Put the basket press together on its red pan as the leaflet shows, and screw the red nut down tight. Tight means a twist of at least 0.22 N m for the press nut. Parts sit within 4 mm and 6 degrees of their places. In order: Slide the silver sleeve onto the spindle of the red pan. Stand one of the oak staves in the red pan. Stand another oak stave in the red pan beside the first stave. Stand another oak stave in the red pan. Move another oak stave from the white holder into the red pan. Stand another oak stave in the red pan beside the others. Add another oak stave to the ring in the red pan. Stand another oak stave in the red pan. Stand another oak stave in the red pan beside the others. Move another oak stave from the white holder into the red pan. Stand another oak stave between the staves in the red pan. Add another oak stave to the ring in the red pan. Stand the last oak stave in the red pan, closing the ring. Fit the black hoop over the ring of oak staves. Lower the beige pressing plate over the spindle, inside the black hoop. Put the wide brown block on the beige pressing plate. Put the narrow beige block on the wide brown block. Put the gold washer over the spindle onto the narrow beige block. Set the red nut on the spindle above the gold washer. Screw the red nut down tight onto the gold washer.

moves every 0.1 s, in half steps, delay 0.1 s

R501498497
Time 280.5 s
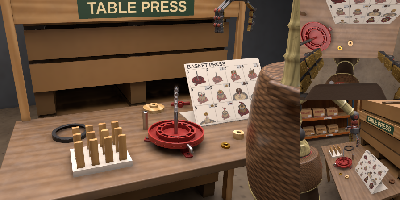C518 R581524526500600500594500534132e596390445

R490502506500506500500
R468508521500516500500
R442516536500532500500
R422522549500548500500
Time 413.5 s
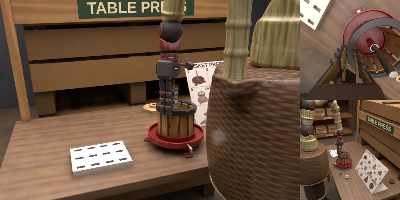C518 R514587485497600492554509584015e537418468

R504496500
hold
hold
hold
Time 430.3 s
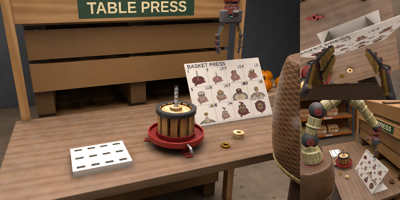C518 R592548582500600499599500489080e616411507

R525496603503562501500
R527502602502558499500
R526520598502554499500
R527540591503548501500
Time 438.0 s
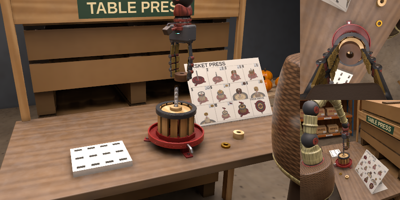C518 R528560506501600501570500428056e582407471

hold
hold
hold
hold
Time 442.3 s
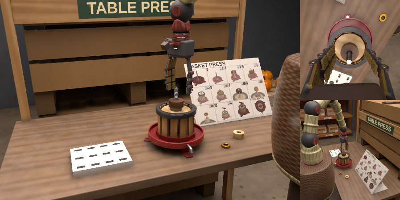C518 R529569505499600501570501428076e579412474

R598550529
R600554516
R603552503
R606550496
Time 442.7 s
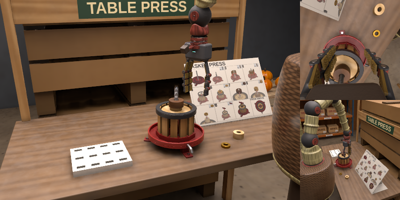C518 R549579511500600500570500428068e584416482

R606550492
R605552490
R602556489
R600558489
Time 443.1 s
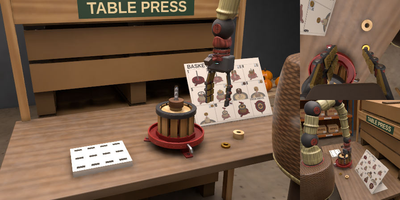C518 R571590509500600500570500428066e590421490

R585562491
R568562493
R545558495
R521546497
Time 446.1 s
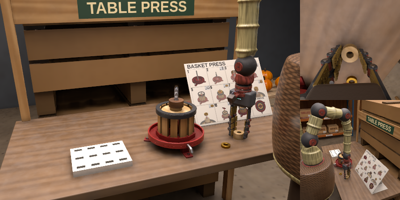C518 R589622508500600500570500428042e593449502

R498474501e511480482
R493446500501500502490e514456464
R477420497
R460410495
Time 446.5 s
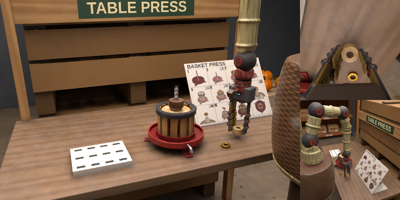C518 R587613508500600501570501428042e595440496

R438412497
R426418496
R420424498
R419426496
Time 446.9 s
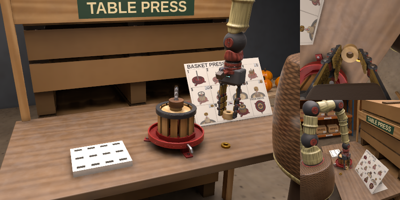C518 R572596507500600501570501428042e591426485

R418426494
R416426495
R417428497
R416426498
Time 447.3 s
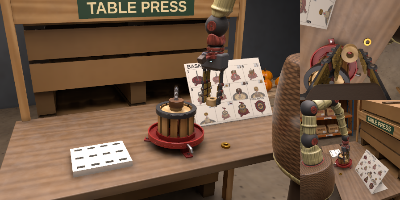C518 R554581506500600501570501428042e588417477

R416426495
R416428495
R424432496
R432438498
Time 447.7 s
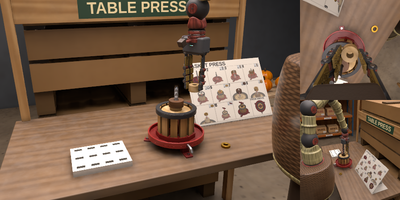C518 R537567505500600500570500428042e586411471

R448452498
R466468497
R485484497
hold
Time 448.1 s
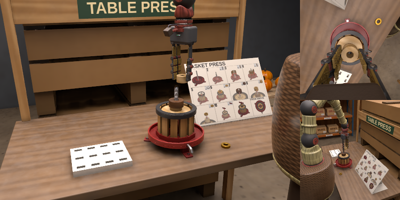C518 R528560505500600500570500428042e585409469

hold
hold
hold
hold
R490498487
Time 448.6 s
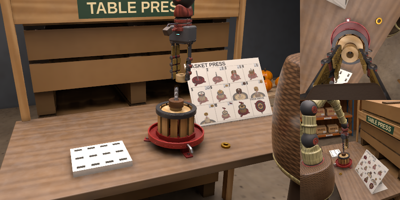C518 R528560505500600500570500428042e585409469

R479500475
R478504474
R485510481
R494512490
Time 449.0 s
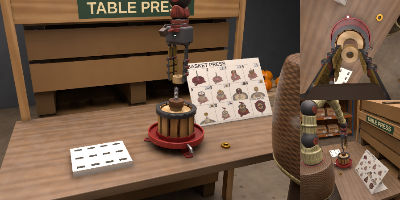C518 R524561501500600500570500428042e581411467

R500512496
R502510499
R503514498
R502522496
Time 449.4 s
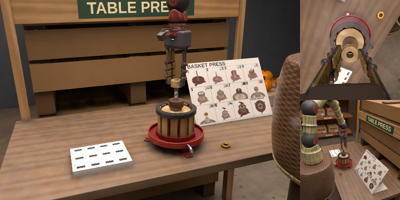C518 R523564500500600500570500428042e580413468

R503534498
R502542499
R503542498
R503534498
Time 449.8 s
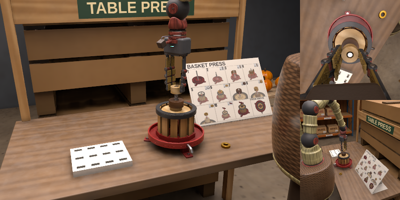C518 R523572500500600500570500428042e576418470

R502522499
R503508498
hold
hold
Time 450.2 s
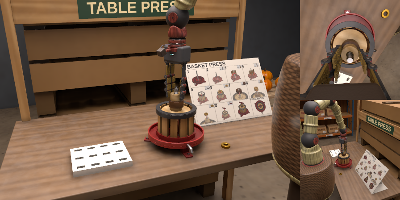C518 R523577500500600500570500428042e574420471

hold
R503498501500500500520
hold
hold
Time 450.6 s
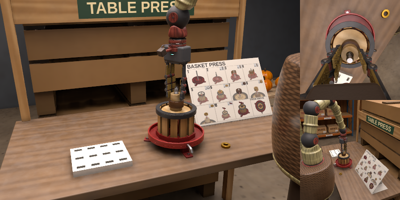C518 R523577500500600500570500428042e574420471

R503498498
hold
hold
hold
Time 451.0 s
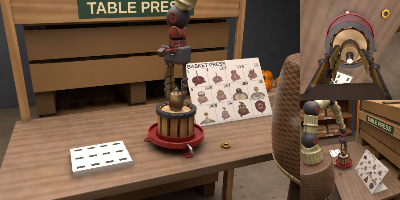C518 R523577500500600500570500428059e574420471

hold
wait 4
R503494498
hold
hold
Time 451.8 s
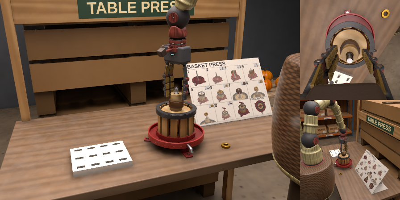C518 R523577500500600500570500428062e574420471

hold
R503474498
R506448499
R519422496500502500500
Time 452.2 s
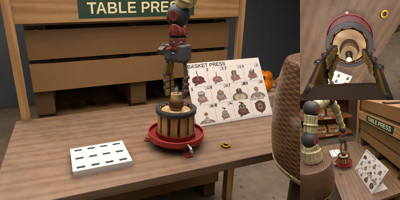C518 R523572500499600500570501428062e577417469

R540416489499506498500
R564436484500508500500
R586470478500510500496
R597506476499510498500
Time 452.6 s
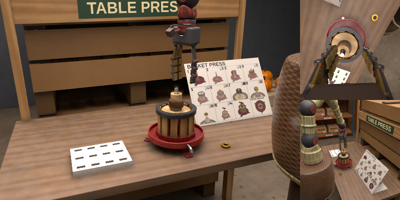C518 R535560497499600501566501425062e589406464

R594530478499512498500
R586552478499512498506
R579564480499514498500
R572574481499514498500
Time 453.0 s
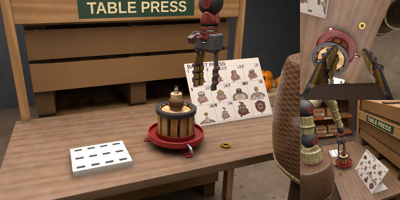C518 R553570493500600500559500419058e593407466

R566578483502512499500
R560582484503512501500
R552584486501512502500
R542590489500510500500
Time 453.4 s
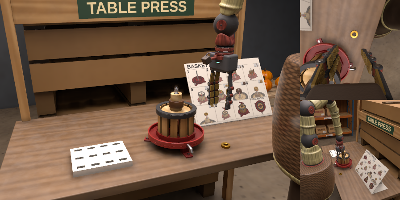C518 R565588490500600500551500414058e589418472

R533594493500508500500
R520590495501508502500
R512580497503506501500
R508560498
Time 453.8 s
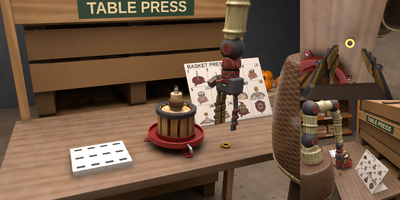C518 R570607489500600499546499411058e581434480

R505540497501502502500
R502518499
R502502499501500502500
R503496498
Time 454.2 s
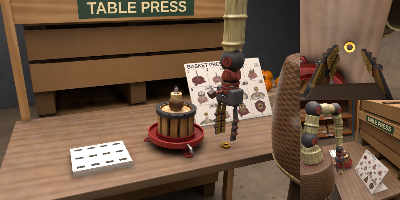C518 R570613489500600500545500411058e579440482

hold
R502500499
R500512500
R503524501
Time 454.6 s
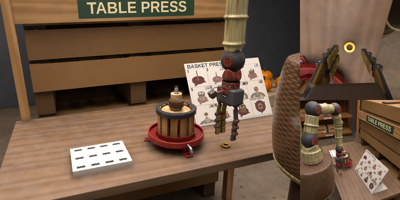C518 R570614489500600500545500411058e579441482

R505534501
R507536500500500500469
R504530500
R504522500
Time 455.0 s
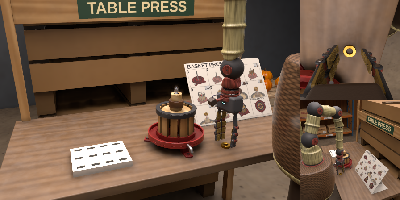C518 R571622489500600500545500411058e577449485

hold
R503500498
hold
hold
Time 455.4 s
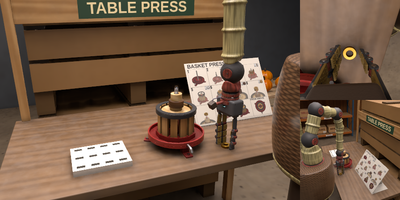C518 R571624489500600500545500411038e576450485

hold
hold
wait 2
R502498499500500500490
hold
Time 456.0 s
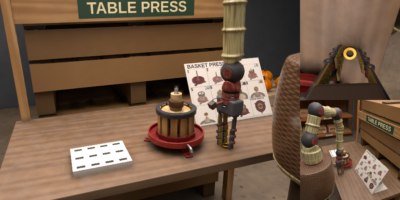C518 R571624489500600500545500411035e576450485

hold
hold
hold
hold
R502474499
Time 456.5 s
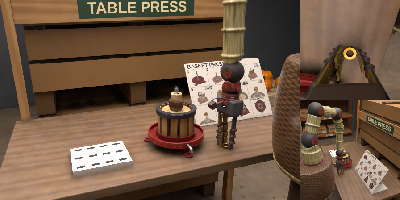C518 R571624489500600500545500411035e576450485

R502446499
R502416499
R502400499500498500500
R492394507500494500500
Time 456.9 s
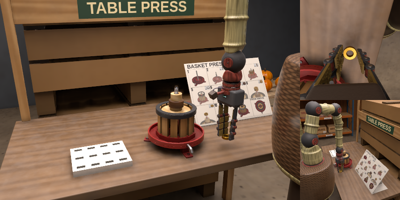C518 R571609489499600501546501411035e581435481

R483396514499492498500
R467402526499490498500
R453410534499490498500
R441420541499488498500
